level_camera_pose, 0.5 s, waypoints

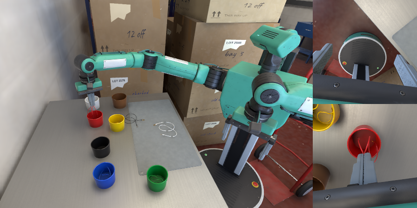R -301 507 737, 0 100 0, -83 -1 -56, 0. L 297 418 398, 0 100 0, -75 0 66, 110. Camera 641, 2 56 83, 100 -4 0
R425627434500600500417499444000 L574605350500600500425500566110

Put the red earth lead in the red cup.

R425636434500600500408500540000
